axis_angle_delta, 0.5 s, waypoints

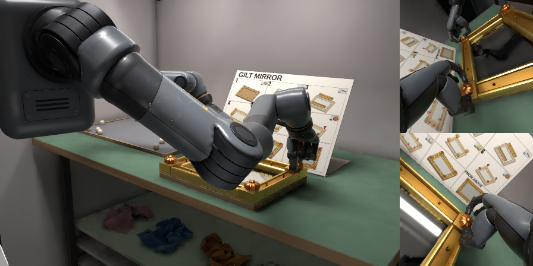R 656 -170 44, 1 1 -100, 93 37 1, 15, tips 16 25 107, 26 69 109, 6 45 63, -14 43 56. L 588 101 48, 0 -1 -100, -51 86 -1, 17, tips 18 -24 108, 26 -69 109, 6 -45 63, -14 -42 57. Base. Camera -112 -860 393, 53 81 -25, 84 -55 1

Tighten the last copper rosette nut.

right position: -0.1 -0.1 -0.1; rotation: 0.01 0.00 -1.00 22.3; gripper: 0.1; thumb: 0.3 0.4 -0.1; index: 0.0 -0.6 -0.2; middle: 0.0 0.0 0.1; ring: 0.0 0.0 0.0
left position: 0.1 0.0 0.0; rotation: 0.03 0.02 -1.00 0.5; gripper: 0.2; thumb: 0.0 -1.8 -0.7; index: -0.1 1.6 -0.7; middle: 0.0 0.0 0.0; ring: 0.0 0.0 0.0
base: 0.0 0.0 0.0
